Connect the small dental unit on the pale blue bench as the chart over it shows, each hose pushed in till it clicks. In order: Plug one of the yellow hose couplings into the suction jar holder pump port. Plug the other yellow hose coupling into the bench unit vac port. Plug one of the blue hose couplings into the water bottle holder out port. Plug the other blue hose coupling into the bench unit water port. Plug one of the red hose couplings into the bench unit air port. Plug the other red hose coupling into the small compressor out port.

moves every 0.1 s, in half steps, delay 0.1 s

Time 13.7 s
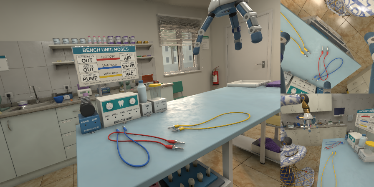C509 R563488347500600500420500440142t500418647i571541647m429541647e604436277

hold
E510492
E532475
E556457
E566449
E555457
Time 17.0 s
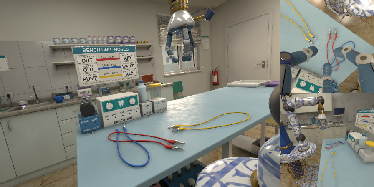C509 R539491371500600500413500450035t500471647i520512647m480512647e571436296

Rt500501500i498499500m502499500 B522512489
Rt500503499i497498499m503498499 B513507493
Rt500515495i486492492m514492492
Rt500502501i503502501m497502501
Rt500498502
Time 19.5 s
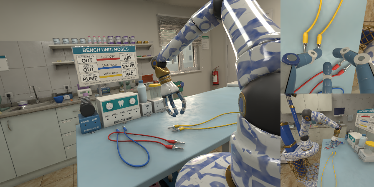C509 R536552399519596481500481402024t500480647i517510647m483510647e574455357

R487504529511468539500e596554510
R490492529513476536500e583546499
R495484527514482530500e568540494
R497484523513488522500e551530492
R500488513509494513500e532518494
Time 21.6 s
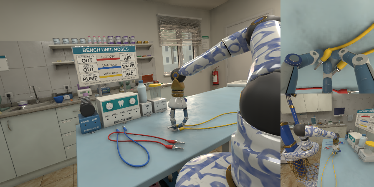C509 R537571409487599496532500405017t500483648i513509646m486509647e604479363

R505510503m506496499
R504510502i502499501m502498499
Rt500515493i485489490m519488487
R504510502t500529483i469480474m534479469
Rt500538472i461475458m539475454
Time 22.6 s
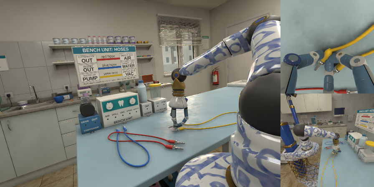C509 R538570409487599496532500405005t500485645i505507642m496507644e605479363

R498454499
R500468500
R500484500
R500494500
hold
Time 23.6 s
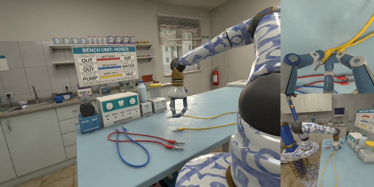C509 R538557411487599496527500404005t500485645i505507642m496507644e604475359

R510464559502544501500
R511478566502552501500
R513492567502556501500
R512500569502558501500
R511502571502558501500e478512525
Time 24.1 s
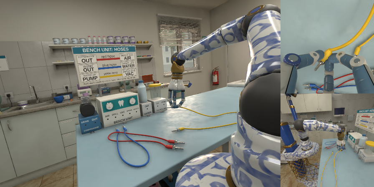C509 R542551427485599502483500401005t500485645i505507642m496507644e599472361

R513502572502558501500
R513502572504558502500
R510504572504560500500
R510504570503558499500
R506508564502552501500
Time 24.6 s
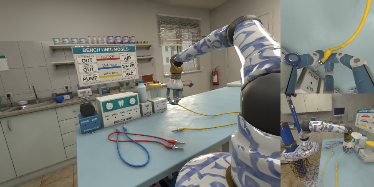C509 R545552447488599510434500425005t500485645i505507642m496507644e592475369

R501512561502546501500
R492522561503534499500
R481530560503522499500
R478532552503514499500
R479528541503510499500
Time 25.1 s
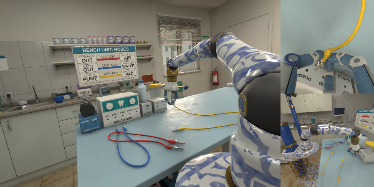C509 R543557463491599514413499450005t500485645i505507642m496507644e580484378

R486518522
hold
hold
hold
R496506516502502501500
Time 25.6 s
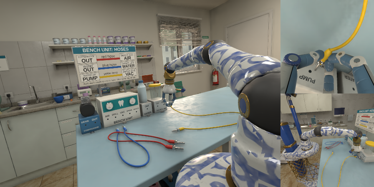C509 R541560467492599515412500453005t500485645i505507642m496507644e575489382

R495510531
R491508531
R491502522504500502500
R492498516508500502500
R494498512512500504500
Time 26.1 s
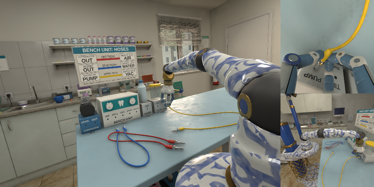C509 R539562474491598517412500453005t500485645i505507642m496507644e569495385

R495498511520500510500
R497496510525500513500i467477463e559474481
R494494512518500509500
R488494519
R487496518
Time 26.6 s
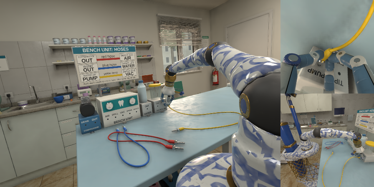C509 R538561476485594530411501454005t500485645i506507642m497507644e577491382

hold
hold
R495498506
Rt500528482i472481474m528480470
R496498503t500510495i489493493m511492492
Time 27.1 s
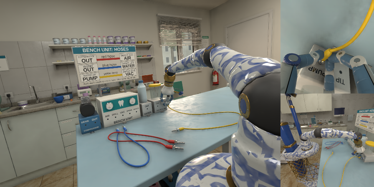C509 R538562477485594530411501454005t500485645i506507642m497507644e576492383

R497498501501498503500t500499500i500500501m499500500
R499498502499498506500t500499500i501500500m499501500
R503500499496500512500t500499500i501500500m499501500
R511500488491500518500t500499499i501500499m500501499
R519498471486500524500
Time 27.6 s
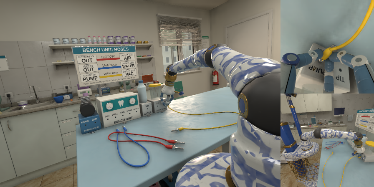C509 R537561477479594528412494454010t500482645i508508643m494508645e577493383

R524498465486500529500
R520496465486500527500
R504498471492500516500t500499501i504501502m494502501
R488500480496498507500i507501504m491502502
R486500493t500499502i507502503m491502502
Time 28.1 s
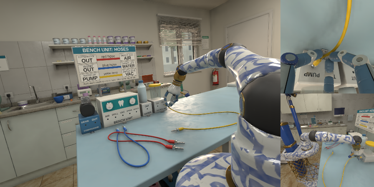C509 R541560469462590520414474456012t500481645i510508643m493509644e589494379

R492500503m494501502
R493500510m496500501
R491500513
R490500520t500499500
R487498525i501500501
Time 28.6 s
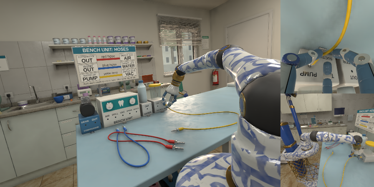C509 R538560470461590518415472455022t500482646i516510646m483510647e587496381

R486498529
R483498529t500496502
R488500519t500496502
Rt500495503
hold
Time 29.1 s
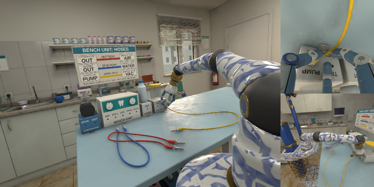C509 R537560473461591518415472456022t500482645i517510647m483510647e581499383

Rt500495503i501499500
R494500512t500494503
R500500500
R506496488
R509480482503498499500t500494502
R511460479500498496500
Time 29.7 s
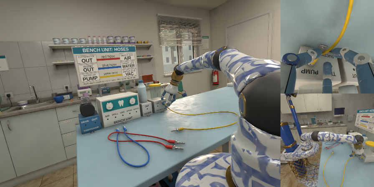C509 R537560471461590519415473455025t500478648i518510647m483510647e585496382

R519444458498490490500t500501499
R529440434498478486500t500504498e535444462
R525452416501464485500e541446458
R511470407502452483500e539452455
R496486402504442484500
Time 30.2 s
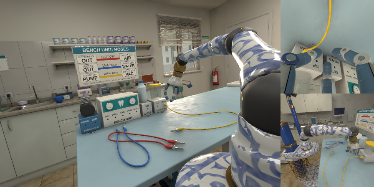C509 R543547455468594513423482439024t500479647i518510647m483510647e592483373

R489496398505436487500
R485500396504434488500
R483500395504436488500
R483500395505436487500
R485502396505434487500e518482469
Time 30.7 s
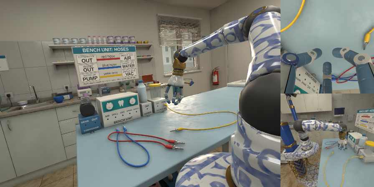C509 R539546428476597503467495406024t500480647i518510647m483510647e601473361

R484506402503434486500e517490475
R486512412502438487500
R488532427502450492500
R492554440500466496500
R495558462498480499500
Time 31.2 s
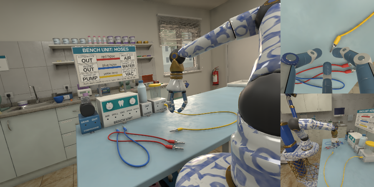C509 R536551404486599498519501402024t500480647i518510647m483510647e605469354

R497548479499488502500
R500528491
R501508498500498500500
hold
hold
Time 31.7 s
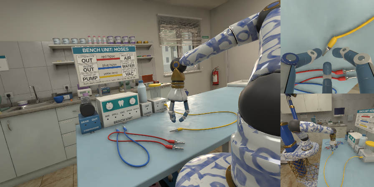C509 R535559400486599497526500403024t500480647i518510647m483510647e606472356

R500500500
R501504498
R504518496
R508534493498502499500
R508542493
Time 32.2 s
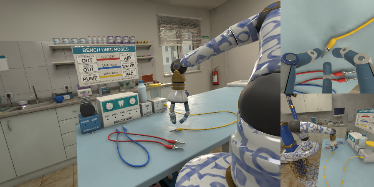C509 R536562399486599497526500403024t500480647i518510647m483510647e606473356

R508542493
R506536496
R504530500t500503500i497499500m502499500
R504518502t500505500i495498500m504498500
R506508501t500505500
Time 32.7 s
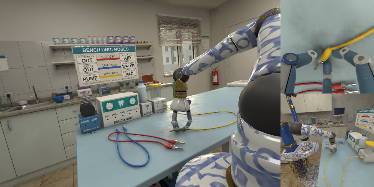C509 R537571399487599496525499403023t500480647i516509646m483510647e607476358

R508508502t500499500i502501501m505497500
R506508501m505497500
R504508500m502498500
R504508500t500515493i485489491m517489488
Rt500529483i469480475m532480471
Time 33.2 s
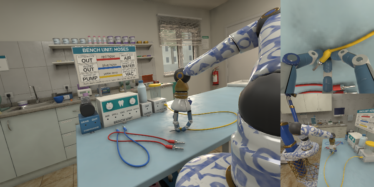C509 R538571399487599496525500403015t500482646i512509645m488508648e608476358

R503510499t500538472i461475457m539476454
Ri465476460m533477460
R501506498i467477461m533477461
R501494498
R501480498t500536474e504496493
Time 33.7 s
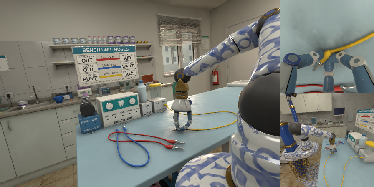C509 R539572399487599497525500403005t500485645i505508643m496507643e608476358

R501460498t500535474i467476462e505490487
R500450500
R500456500
R500468500
R500482500
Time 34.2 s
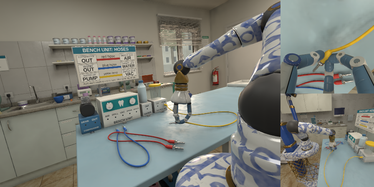C509 R539561399487599496525500403005t500486644i505508643m496507643e608473354

hold
hold
hold
R487482503500506500500
R470464510500514500500
R449458517501526498500
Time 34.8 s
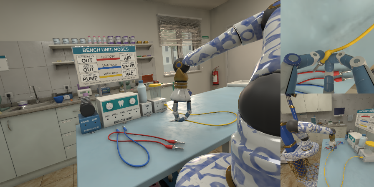C509 R539560399487599496525500403005t500486644i505508643m496507643e607472354

R428462522500536500500
R412476527502546501500
R406492531502552501500
R403502532502556501500
R401504533503556499500e410496537
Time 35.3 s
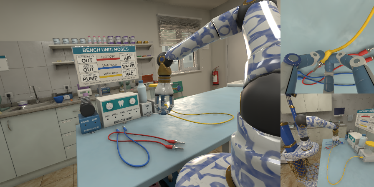C509 R519551405487599501488499401005t500486644i505508643m496507643e590465360

R397506531503556499500
R397506531504556502500
R399506532504556502500
R402506534502556501500
R413512535502552501500
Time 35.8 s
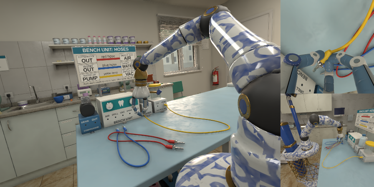C509 R492553414490599507440500420005t500486644i505508643m496507643e565466369

R427518537504542500500
R445524542504528500500
R458530548502518501500
R472532546502512501500
R481528537502508501500
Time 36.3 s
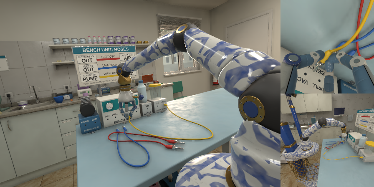C509 R474557423493599510418500443005t500486644i505508643m496507643e544475375

R491516522
R498506508502502501500
hold
hold
R495500515498500499500
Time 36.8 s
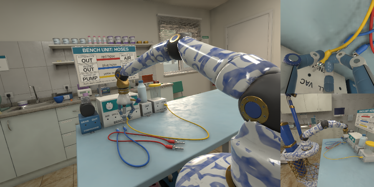C509 R471562430493599511415500448005t500486644i505508643m496507643e540480377

R486500527
R485500526498500499500
R490498520502500501500
R492498516507500504500
R494498512512500506500e513492502
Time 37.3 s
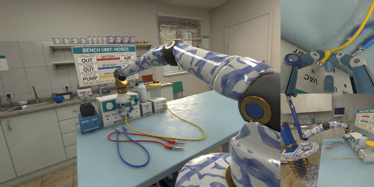C509 R468562435494599510415500448005t500486644i505508643m496507643e535486378

R495498509518500509500m533476460
R497496510521500511500
R494496512516500508500
R491496518
R494498512
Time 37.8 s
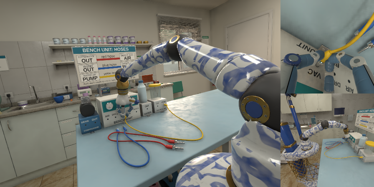C509 R467562438487596524415502448005t500486644i505508642m496508643e539481377

hold
hold
hold
R498498504t500519489i480486484m520485483
R499498502501500503500t500499500i499500500m501500500
R499498502499502506500i501500500m499500500
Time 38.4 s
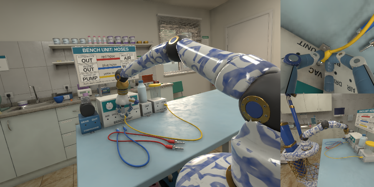C509 R466562439487596524415502448006t500486644i505508643m496508643e539482378

R502500501496502512500t500499500m499501500
R511500488493504519500t500499499i500500499m499501499
R520498474489506526500
R523498467487506529500
R519498467487506529500i501500500m499501500
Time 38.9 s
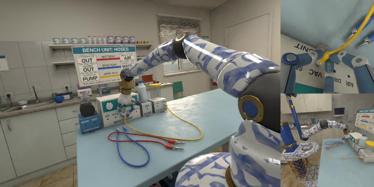C509 R467561437477595521414490451011t500483645i508510643m493509644e548479378

R503498472490504520500t500499502i506500502m494502502
R488498480i509501503m492501502
R484500492t500498502i507500503m492501503
R493500501i505500502
R495498509m497500501
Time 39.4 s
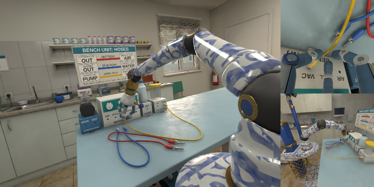C509 R468560430462591515415473455018t500482646i514510645m487510645e556477378

R493500514
R488500519t500499500
R488500523m499500500
R488500528
R487500529t500497502
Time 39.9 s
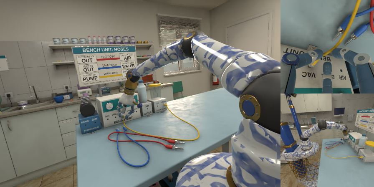C509 R466560432463592514415472455021t500482645i517510646m483510646e553480379

R489500521t500496502
R494498512
hold
Rt500496502
R496500512
R502500501t500495502
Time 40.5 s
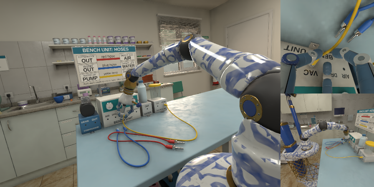C509 R465560435463592514415472456022t500481646i517510646m483510647e552482380

R508498488e520490497
R510482485
R509462482501498498500
R518446464500498491500t500502499
R524448447497500483500t500503499
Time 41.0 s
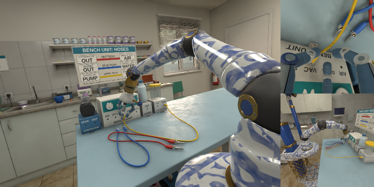C509 R467556432463592515415473455026t500477648i517510646m483510647e555478378

R510486454497500470500
R487528469496500460500
R475546487497500462500
R480542499498502472500
R490524502500502487500
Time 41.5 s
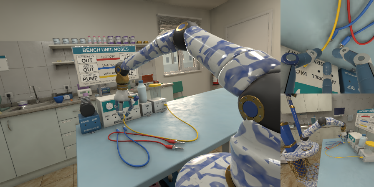C509 R467556423488598513411495455024t500480647i517510646m483510647e543474374

R496508500
hold
hold
R494502490500498500500
R488504478
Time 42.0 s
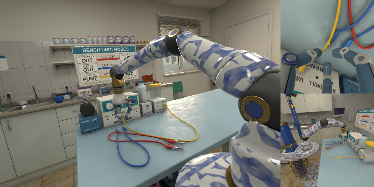C509 R466559423494599513410500456024t500480647i517510646m483510647e538476374

R483508467
R482516464
R489526477
R499530493
R507524504
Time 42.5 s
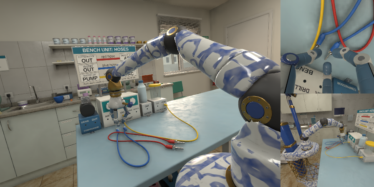C509 R463562416494599513411500455024t500480647i517510646m483510647e536475373

R514518507
R520514510e515508510
R523512512
R516516508
R507520504
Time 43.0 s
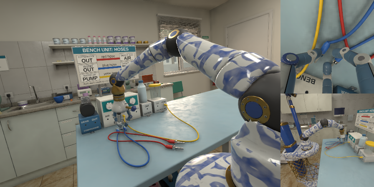C509 R466568417494599512411500455024t500480647i517510646m483510647e539477375

R503520499
R502516496t500503500i498499500m502499500
R503510495t500505500i496498500m504498500
R504508496t500505500
R504506496t500499500i503501501m504497500
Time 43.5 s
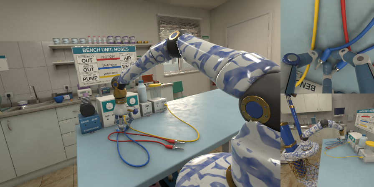C509 R467572417493599513411500455019t500482647i514509645m484509647e539478376

R504508496m505497500
R504508496m505496500
R504508497t500499500m505496499
Rt500507497i495495497m510493494
R501510498t500522488i477485484m527483478
